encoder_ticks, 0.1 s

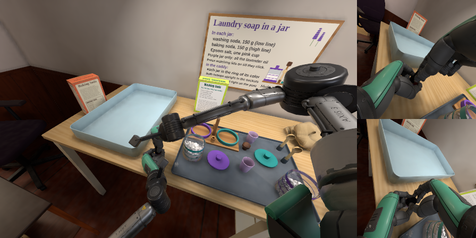R joints 109 49 -118 125 46 -64 89, 462 -115 75, -1 -1 -100, 100 5 -1, 11, tips 21 33 124, 23 63 126, 6 54 123, -10 42 56, -22 42 51. L joints 27 11 -70 100 -45 -67 151, 473 -123 34, 63 -68 -38, -73 -68 1, 0, tips 18 -38 122, 17 -53 122, 6 -46 61, -10 -43 56, -22 -41 51. Torso joints 241. Base. Head -24 33. Camera 136 -37 504, 69 -34 -64, -40 -91 5
3285,2604,703,3475,2568,1321,3056,11,21,33,124,23,63,126,6,54,123,-10,42,56,-22,42,51,2355,2174,1252,3185,1536,1284,3770,0,18,-38,122,17,-53,122,6,-46,61,-10,-43,56,-22,-41,51,241,0,0,2048,1774,2422

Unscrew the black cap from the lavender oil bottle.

3334,2661,645,3451,2650,1553,2723,0,14,56,116,21,45,120,6,53,123,-10,43,56,-21,42,51,2355,2173,1249,3178,1536,1289,3773,0,15,-64,110,21,-33,113,6,-45,64,-10,-42,56,-21,-41,51,242,0,0,2048,1776,2423
